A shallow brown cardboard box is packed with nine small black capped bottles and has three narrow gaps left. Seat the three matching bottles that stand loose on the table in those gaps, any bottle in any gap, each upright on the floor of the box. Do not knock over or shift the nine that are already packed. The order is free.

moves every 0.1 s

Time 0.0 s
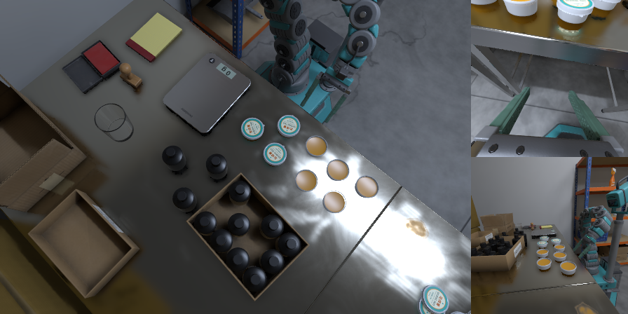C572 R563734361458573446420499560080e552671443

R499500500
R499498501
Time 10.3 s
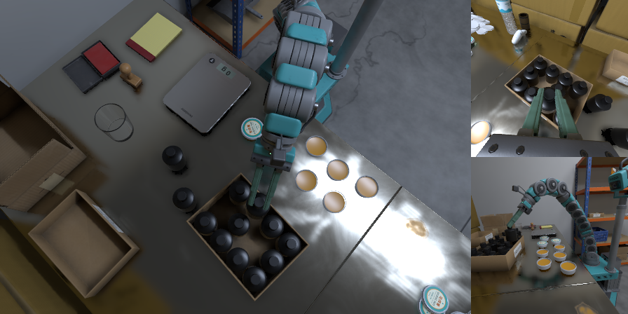C572 R513677278480570431404500528022e541652380

R500514502
R500515502
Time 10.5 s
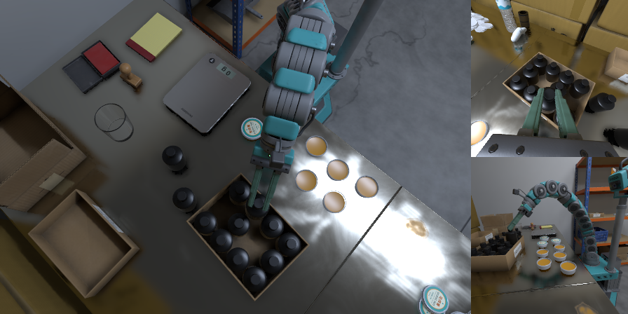C572 R513679278480570431404500528022e545652381

R499518501
R500518501
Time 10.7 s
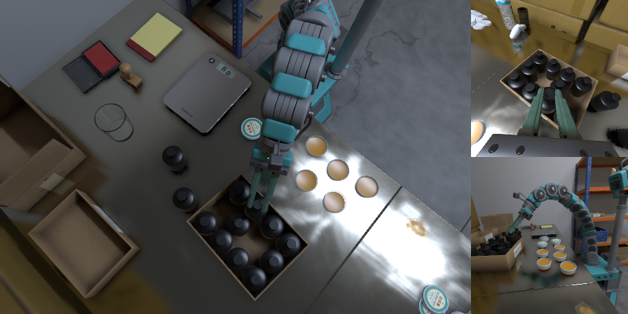C572 R512683278480570431404500528022e548653381

R500518502
R501515502
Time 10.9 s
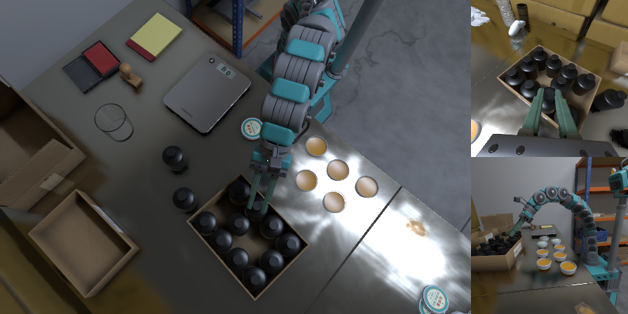C572 R513688278480570431404500528022e551654381

R499512502
R500508502
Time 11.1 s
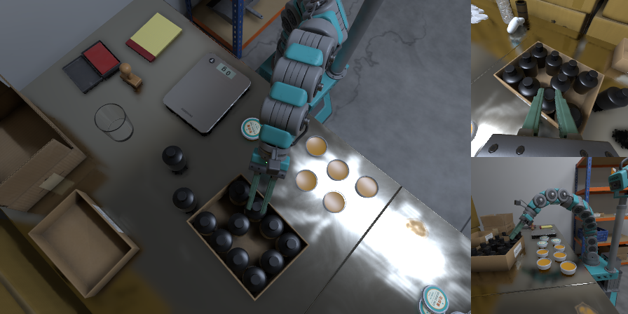C572 R512692278480570431404500528022e552655381

R500505502
R500503501
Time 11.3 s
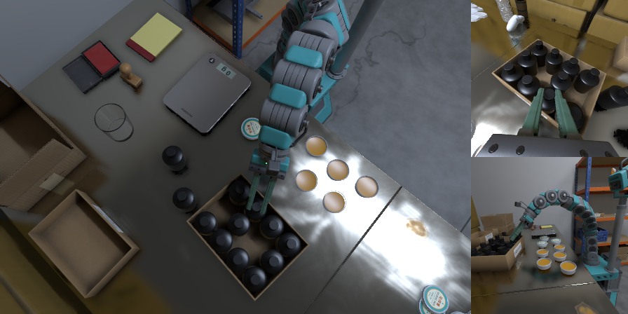C572 R512693279480570431404500528022e553655381

hold
hold
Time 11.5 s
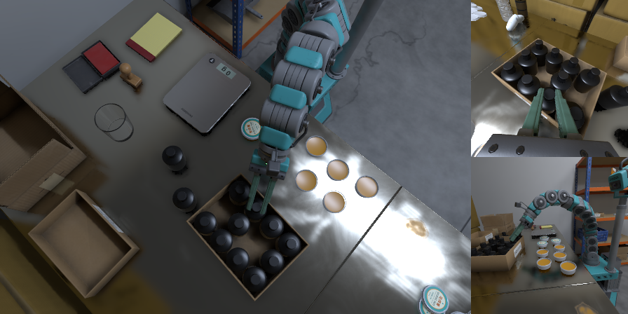C572 R512693278480570431404500528022e553656380

R500499501500500500512
hold
hold
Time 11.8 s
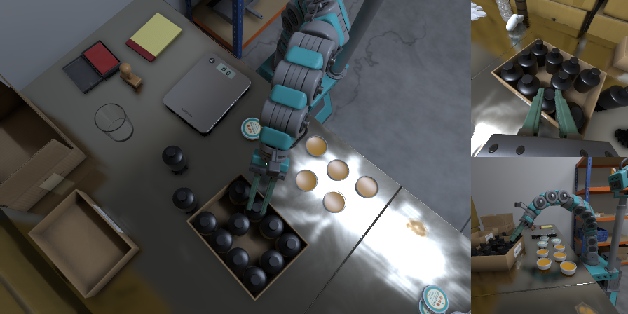C572 R512693278480570432404500528022e553656380

hold
hold
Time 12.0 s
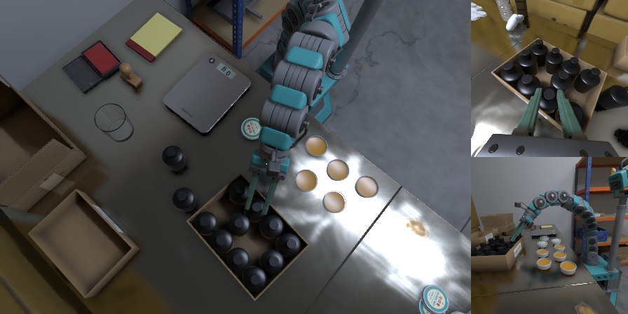C572 R512694278480570432404500528034e553656380

hold
R500497501
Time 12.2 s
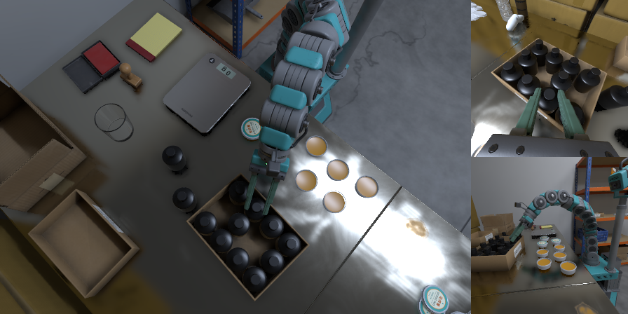C572 R512693278480570432404500528034e553656380

R500491502
R499483502
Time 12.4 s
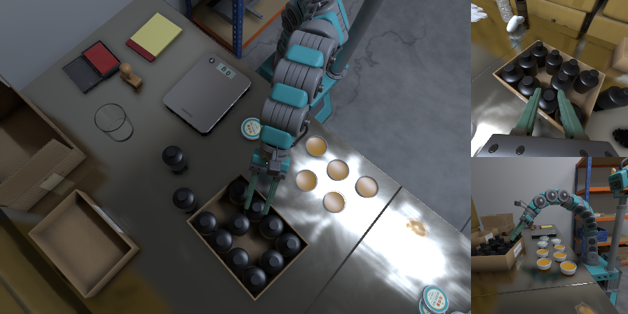C572 R512691278480570432404500528034e553655380

R496473504
R489468508499500500516
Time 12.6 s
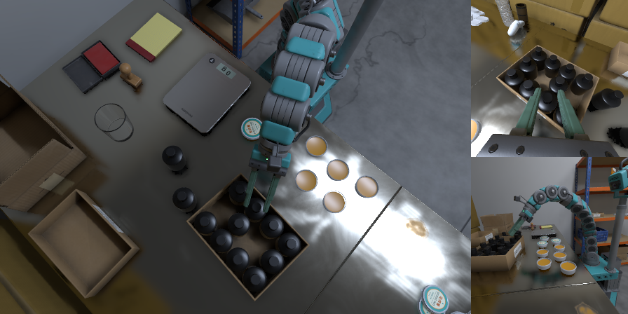C572 R511685279479570432404500528034e550654381

R474477517499504500500
R462491525499508500500
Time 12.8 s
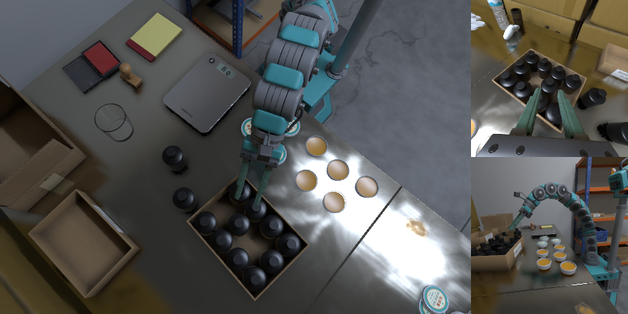C572 R504681284477570432405500532038e546652383

R456498529498510501500
R455499531498510501500
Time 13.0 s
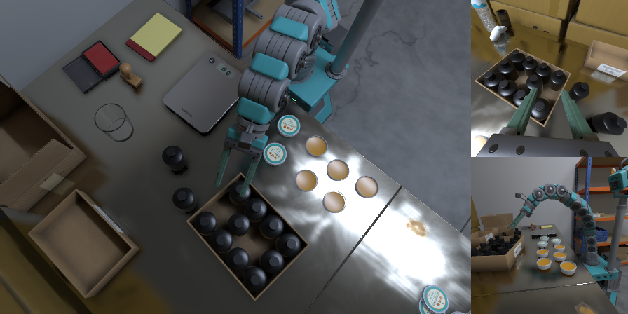C572 R494681290471568433408500539050e546650386

R454500532499510501500
R454500531499510501500
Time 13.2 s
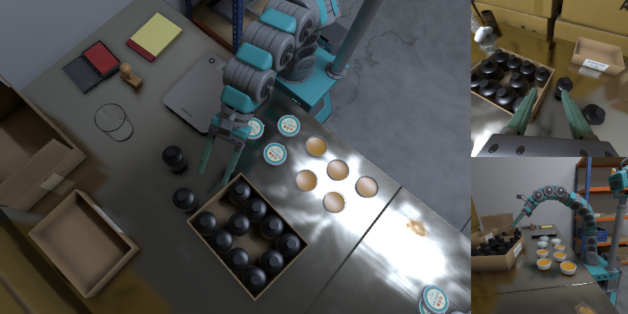C572 R487681295467568434410500544050e544650389

R454501531499510501500
R455501531499509501500
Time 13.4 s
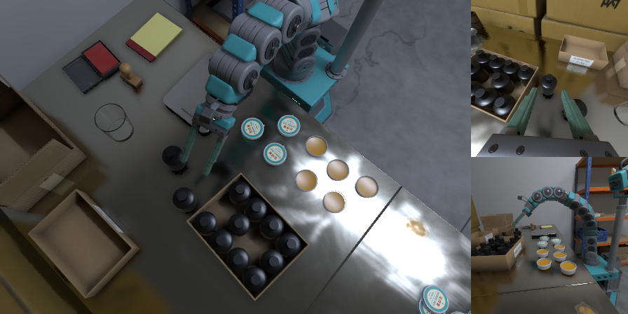C572 R474681303461567436415500552050e542649391

R459500528499509501500e487497510
R463501525499508501500e488498508
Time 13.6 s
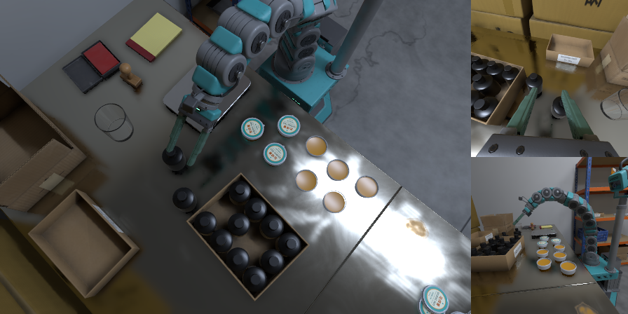C572 R465682309457566438418500557050e539648393

R473501519499506501500
R482499513499504501500
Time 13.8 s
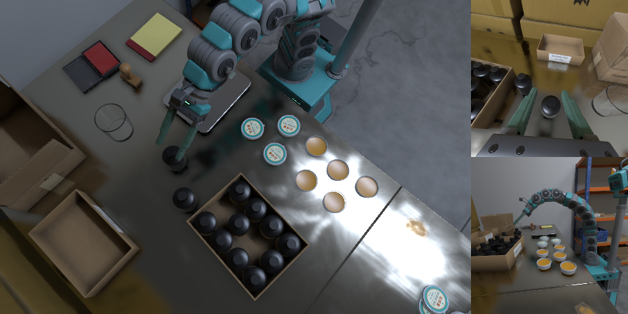C572 R460682313455565440420500560050e537648394

R492499506
hold
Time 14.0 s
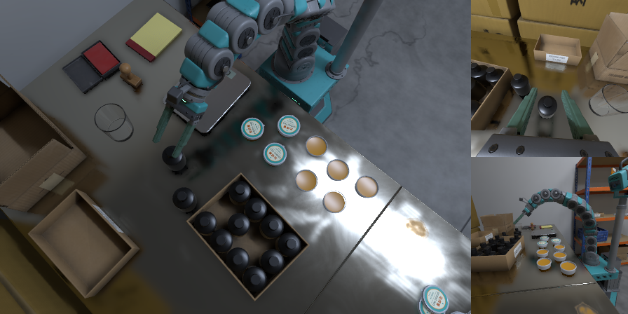C572 R458682313454565440421500561050e536648395

hold
hold
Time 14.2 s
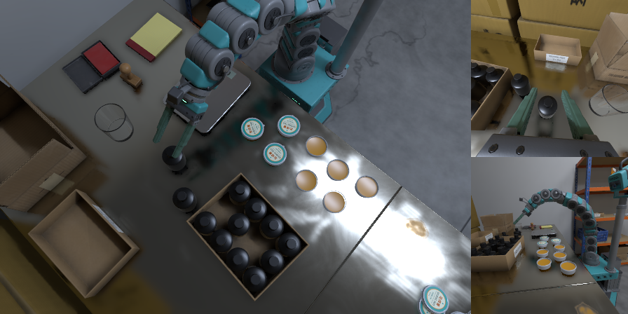C572 R458682313454565440421500561050e536648395

R500504502
R500510502500500500490
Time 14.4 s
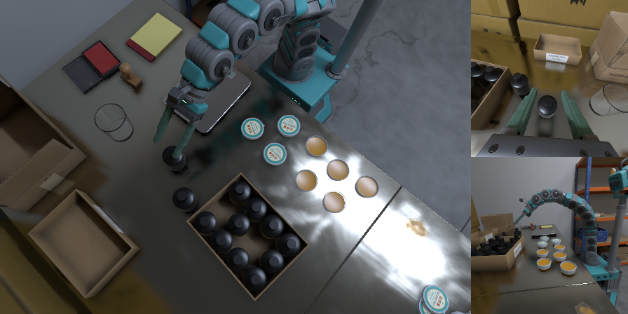C572 R458683313454565440421500561050e536649395

R501515501
R500518502
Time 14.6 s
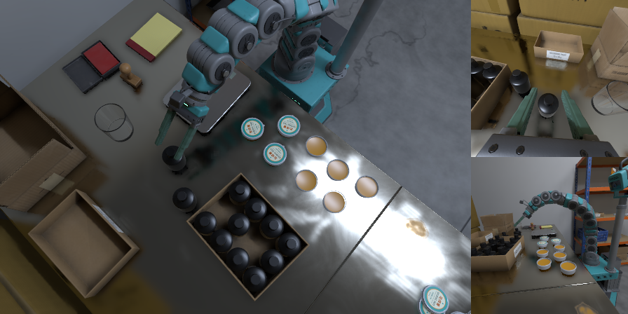C572 R459687313454565440421500561050e537649394

R499516502
R501512501
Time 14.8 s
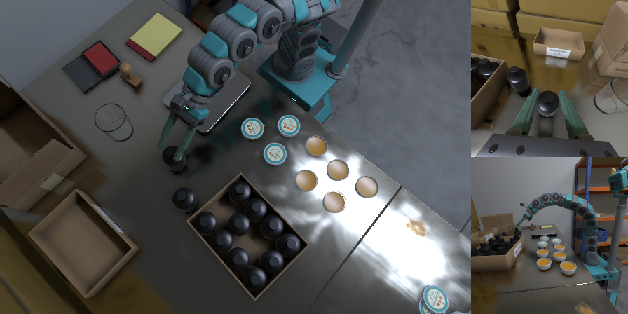C572 R458691313454565440421500561040e538651394

R501510502
R500508502
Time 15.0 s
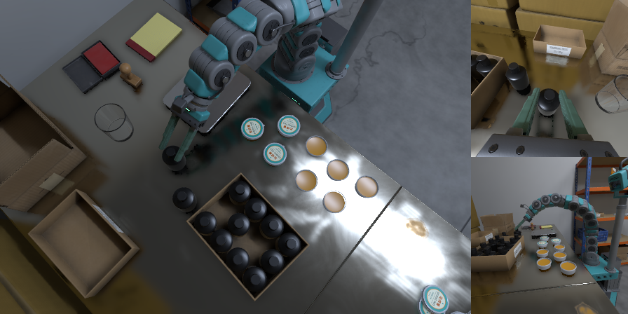C572 R459693314454565440421500561040e539651393

R500504501
R500500501
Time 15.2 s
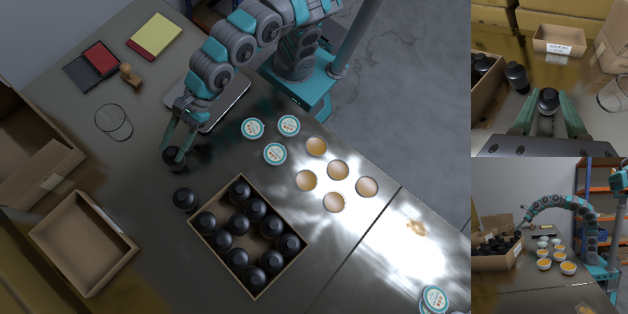C572 R459694313454565440421500561040e539652393

hold
R499498502500500500460
R500499501
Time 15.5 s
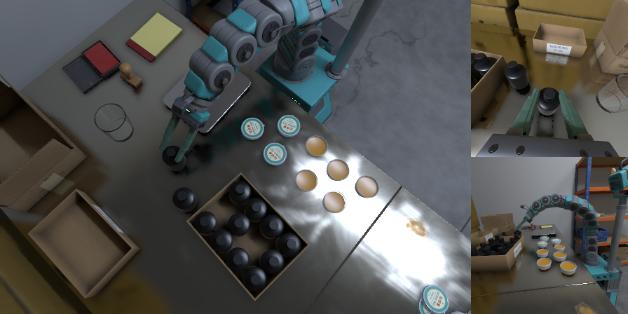C572 R458694314454565440421500561040e539652393

hold
R500499501
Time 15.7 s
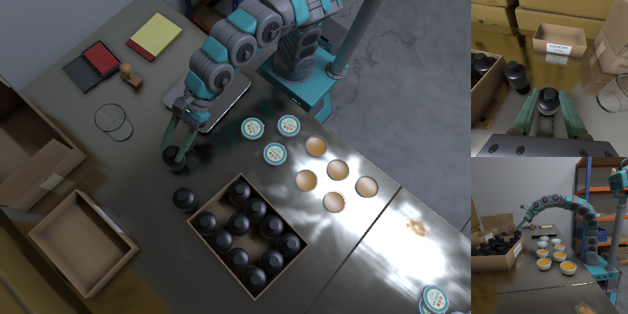C572 R459694313454565440421500561040e539652393

hold
hold
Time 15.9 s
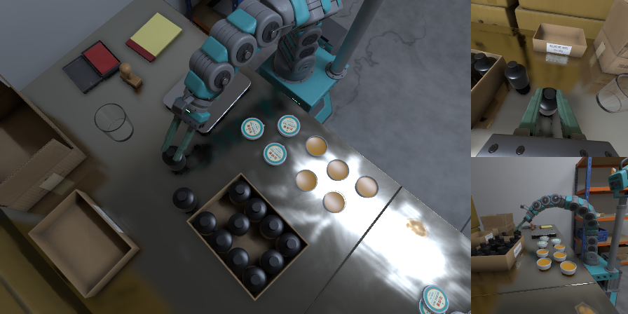C572 R459694313454565440421500561028e539652393

hold
hold
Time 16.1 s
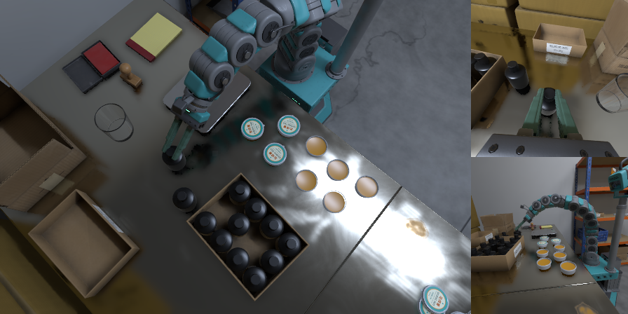C572 R459694313454565440421500561022e539652393

hold
hold
R500492501
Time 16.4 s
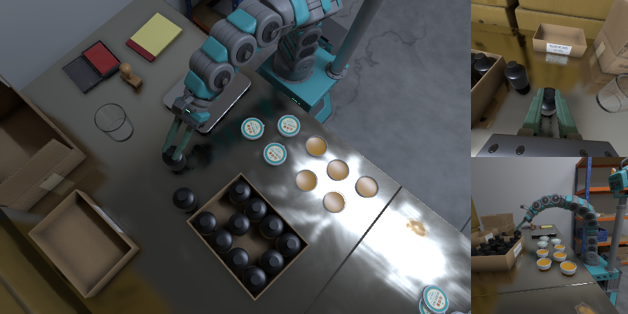C572 R459694313454565440421500561022e539652393

R500483501
R500474501
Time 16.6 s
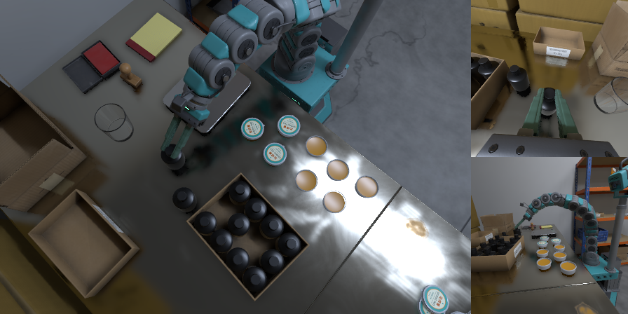C572 R459689313454565440421500561022e539651393

R502467500
R506461494
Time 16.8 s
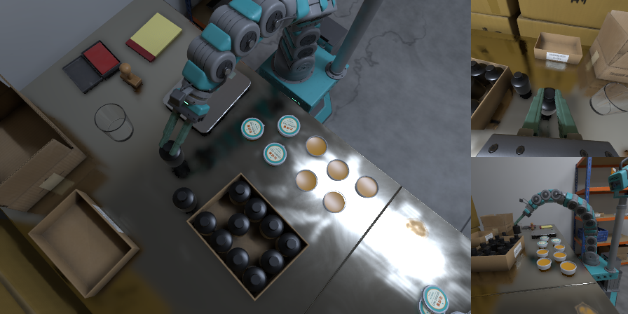C572 R459681313453566441421500561022e537649394

R512463489
R520469480499495500500
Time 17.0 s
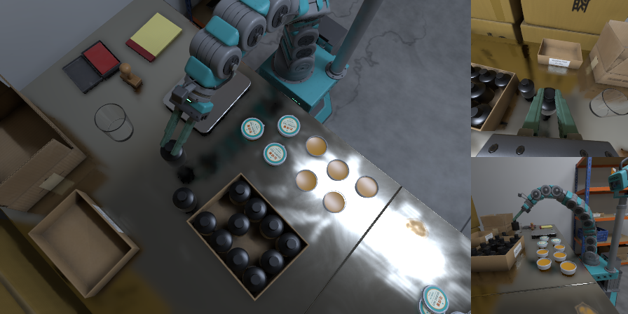C572 R463674309454566440421499561022e535648393

R527477473499491500500
R532487469499490500500
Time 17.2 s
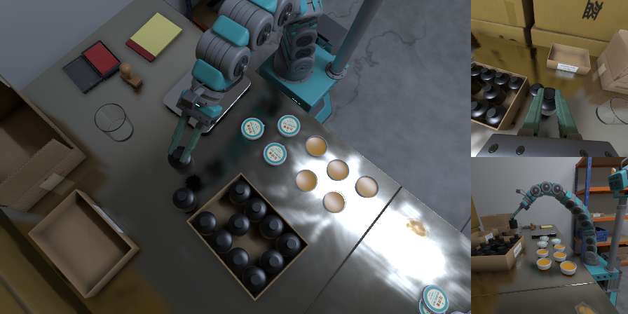C572 R468670304457565438417499556022e533648392

R534495466499490500500
R536498464499490500500e492508485
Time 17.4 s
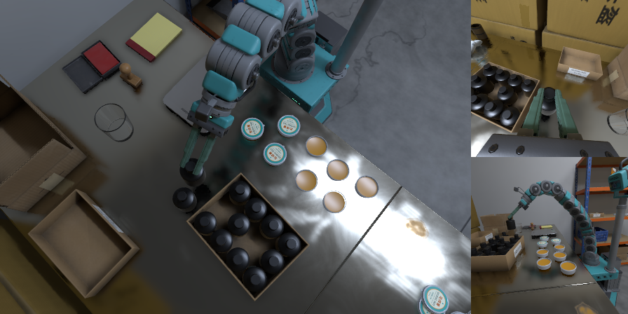C572 R477669295462565434413499549022e531649390

R535500466500491499500e489509483
R532501470500492499500e487511483
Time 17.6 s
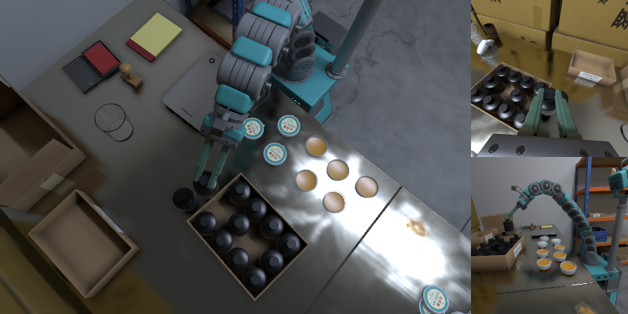C572 R483669289466566433411499545022e529651386

R526502474499494500500
R518503482499496500500
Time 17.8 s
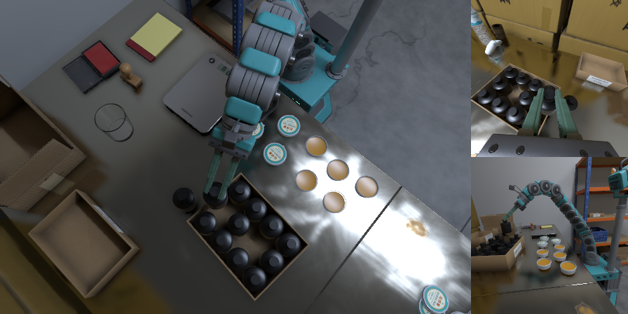C572 R488670283469565431409499541022e526653383

R513502488500497500500
R506502495
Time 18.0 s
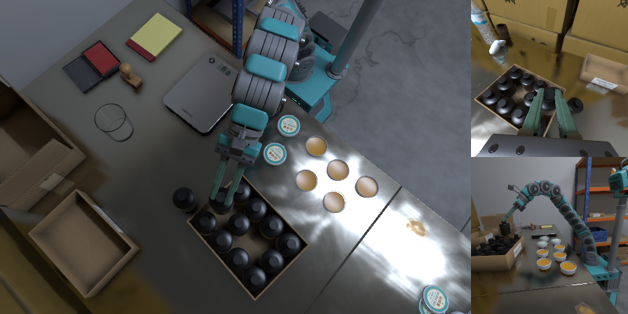C572 R492671280471566430408499538022e525655380

hold
R501497502499500500500
